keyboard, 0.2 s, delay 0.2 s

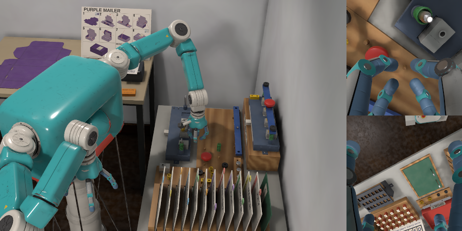R -237 986 890, 0 100 0, 98 0 20, 126, tips 0 -73 123, 72 0 123, 0 72 123, -72 0 123. L 115 1285 1469, 1 100 1, -98 1 19, 26, tips 0 19 123, 19 0 123, 0 -20 123, -19 0 123. Base. Camera 1388, 1 62 78, 100 -1 0

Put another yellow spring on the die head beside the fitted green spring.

L> d20 f5 s37 e7
